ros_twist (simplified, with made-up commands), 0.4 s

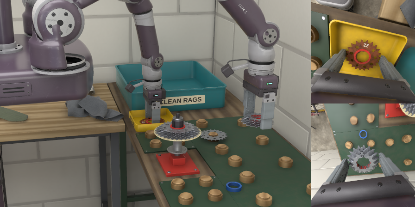R 559 -194 205, 0 0 -100, -1 100 0, 84. L 430 353 12, 1 0 -100, 4 100 0, 93. Base. Camera -35 -1293 670, 26 91 -33, 96 -28 0

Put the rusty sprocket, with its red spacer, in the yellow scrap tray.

right_twist: {linear: {x: 0.000, y: 0.000, z: 0.000}, angular: {x: 0.00, y: 0.00, z: 0.00}}
right_gripper: {position: 0.072}
left_twist: {linear: {x: 0.000, y: 0.000, z: 0.020}, angular: {x: 0.00, y: 0.00, z: 0.00}}
left_gripper: {position: 0.094}
cmd_vel: {linear: {x: 0.000, y: 0.000}, angular: {z: 0.000}}
